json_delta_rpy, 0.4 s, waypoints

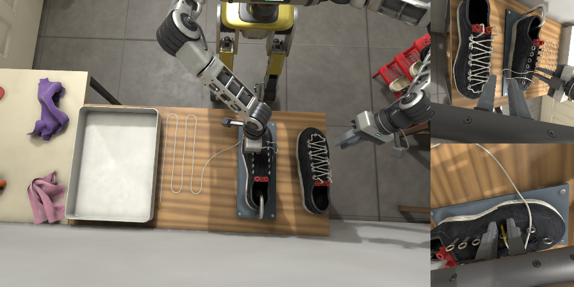R 525 -31 947, 23 0 -97, -97 0 -23, 16. L 524 223 1074, 29 -50 -81, -17 -86 48, 20. Base. Camera 687 -129 1866, -18 -2 -98, -5 100 -1

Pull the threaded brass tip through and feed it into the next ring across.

{"right": {"position": {"x": 1.2, "y": 0.4, "z": -1.5}, "grip": 0.00}}
